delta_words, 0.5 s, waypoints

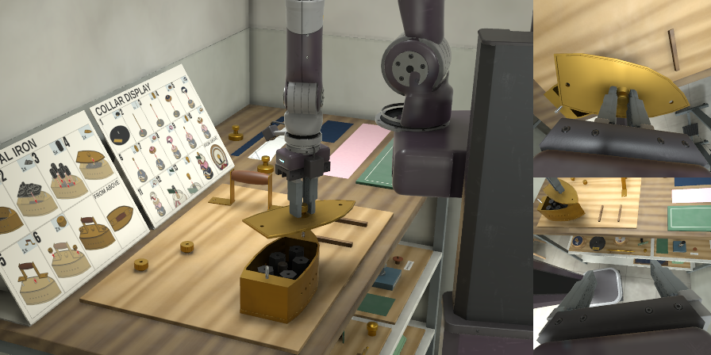R 570 555 1671, -68 73 9, 14 1 99, 94. L 73 666 1493, 1 100 0, 84 -1 54, 21. Base. Camera 818, 0 37 93, 100 -1 0

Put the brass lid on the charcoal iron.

R right 0 tipaway 0 L left 22 up 1 near 49 ccw 29 close 10
